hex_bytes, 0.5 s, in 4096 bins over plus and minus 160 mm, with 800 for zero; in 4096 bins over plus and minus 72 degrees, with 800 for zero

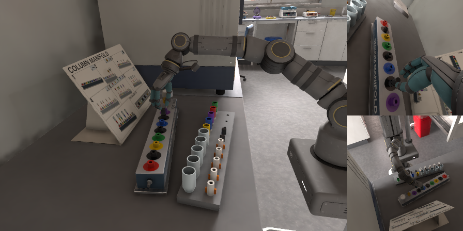R -50 322 737, 0 100 0, -75 0 -66, 21, tips 13 22 105, 19 56 106, 5 56 106. Base. Camera 431, -2 44 90, 100 4 0

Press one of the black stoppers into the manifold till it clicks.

800800800800800800ED08008658018087767F6801793802800800800
